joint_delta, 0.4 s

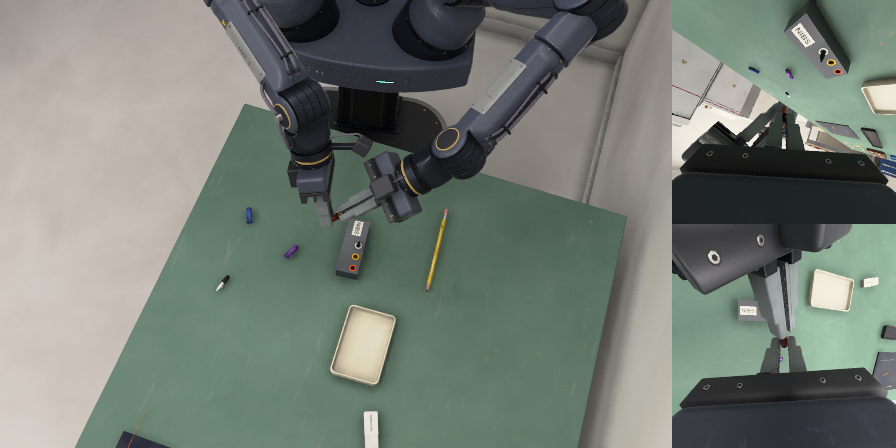R joints -7 45 25 82 -44 46 -48, 585 6 970, 34 23 -91, 93 6 37, 11. L joints 25 45 41 91 5 31 -55, 578 39 984, 30 -76 -58, 81 52 -27, 5. Torso joints 493. Camera 1280 125 2250, -47 -7 -88, -16 99 1

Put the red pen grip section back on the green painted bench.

R499500499499499499502489 L421462373499672523910496
